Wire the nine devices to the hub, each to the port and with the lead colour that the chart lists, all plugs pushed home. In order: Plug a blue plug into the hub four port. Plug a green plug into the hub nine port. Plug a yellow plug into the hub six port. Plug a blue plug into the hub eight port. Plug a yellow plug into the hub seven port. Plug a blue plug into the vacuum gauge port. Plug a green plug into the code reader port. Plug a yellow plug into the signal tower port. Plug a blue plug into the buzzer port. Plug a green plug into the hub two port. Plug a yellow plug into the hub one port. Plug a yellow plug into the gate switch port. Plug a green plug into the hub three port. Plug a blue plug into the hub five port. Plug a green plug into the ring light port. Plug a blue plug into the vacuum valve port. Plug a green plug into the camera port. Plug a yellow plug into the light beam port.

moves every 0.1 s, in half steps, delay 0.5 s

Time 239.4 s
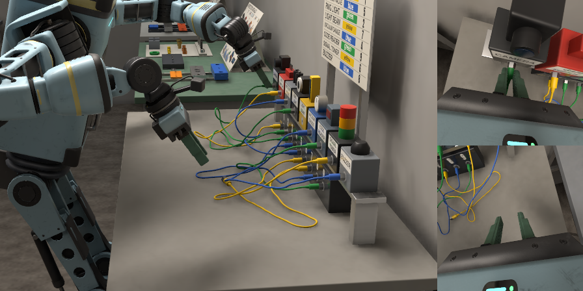C519 R492617557555583505510499400033e386580536 L541630761552585505511500401013e451570804

R501500502 L499498498500500500507
R506504523500486500500 L487482499
R512508550500468500500 L472462497
R520512583500446500500 L452450496
R527516612500426500500e570484486 L435446496
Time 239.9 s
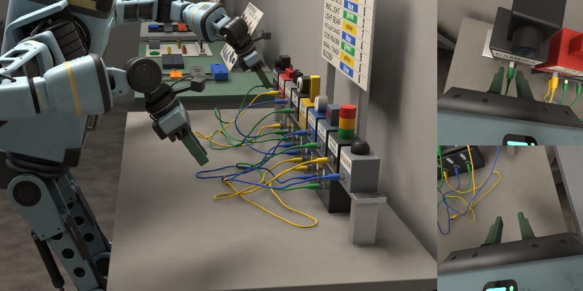C519 R492617557555583505510499401033e386580536 L540630761552585505511500401026e451570804

R531518628500416500500 L425464507
R532518633500412500500 L419486523
R532522633501412502500 L410500546502500499500
R532520633502412499500 L402498566
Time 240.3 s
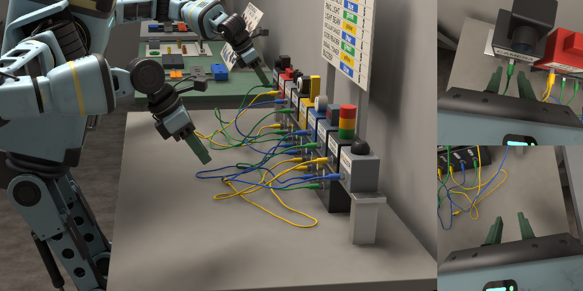C519 R493617563554583511521499402033e389579535 L537626760552585505511500401033e449568806

R528526623502412499500 L399498576
R525534611500412500500e652470557 L400498580502500499500
R518552584500416500500e633488564 L401500582501500497500
R510570551500424500500e609512564 L401500582
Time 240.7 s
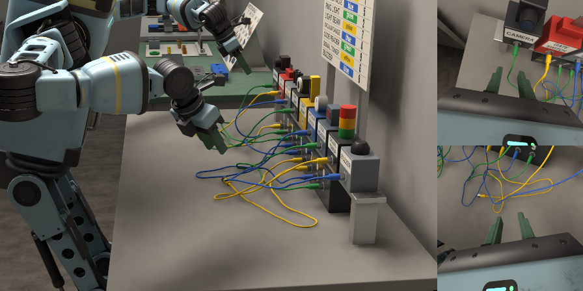C519 R499622589538583540573499432033e409573533 L522618762553585505511499401033e438566814

R502588528500440500500e578530554 L408498574502500499500
R494600516500460500500e556540544 L420496564e377514486
R495586511502478499500 L439496549
R494566509 L456502535500500500500
